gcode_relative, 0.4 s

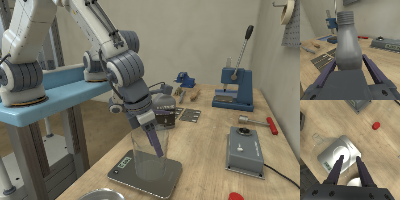R 754 -139 150, 18 28 -94, 70 -71 -7, 40. L 640 240 105, 75 63 -21, 64 -77 0, 80. Camera 917 -527 438, -40 86 -33, 91 42 -1

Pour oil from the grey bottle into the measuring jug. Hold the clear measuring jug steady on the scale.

T1 G91 G1 X0.5 Y1.4 Z-2.6
T2 G91 G1 X3.1 Y1.9 Z-0.5 A-0.2 B0.2 C-0.7 S80.0
